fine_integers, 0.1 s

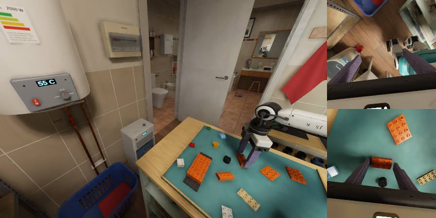R 357 -516 40, 0 0 -100, -83 55 0, 73. L 232 292 324, 0 0 -100, 0 -100 0, 128. Base. Head -20 29. Camera 156 -31 500, 83 -29 -48, -34 -94 0
35750,-51576,3991,14854,-27680,31,7337,23183,29231,32411,31415,5,6,12800,0,0,0,-3423,4990

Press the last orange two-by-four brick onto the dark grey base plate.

35742,-51588,2919,14858,-27692,35,7337,23174,29233,32412,31414,5,9,12800,-14,-1,1,-3400,4990
